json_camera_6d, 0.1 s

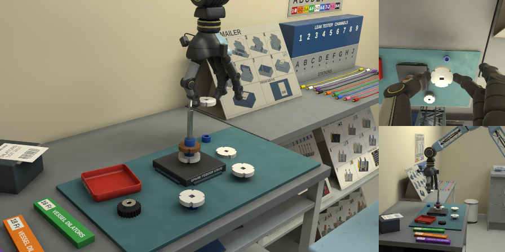R 45 -78 1122, -2 93 37, 77 -22 60, 48, tips 0 -37 176, 30 95 176, 0 34 178, -30 95 176. Camera 505, 2 -92 -38
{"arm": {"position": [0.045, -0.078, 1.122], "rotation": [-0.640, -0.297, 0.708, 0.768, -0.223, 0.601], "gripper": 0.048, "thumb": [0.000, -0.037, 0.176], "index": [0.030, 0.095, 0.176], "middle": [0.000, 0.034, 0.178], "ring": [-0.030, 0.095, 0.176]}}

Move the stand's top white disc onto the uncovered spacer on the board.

{"arm": {"position": [0.050, -0.062, 1.149], "rotation": [-0.639, -0.306, 0.706, 0.769, -0.226, 0.598], "gripper": 0.033, "thumb": [0.000, -0.020, 0.172], "index": [0.030, 0.094, 0.176], "middle": [0.000, 0.011, 0.171], "ring": [-0.030, 0.095, 0.176]}}
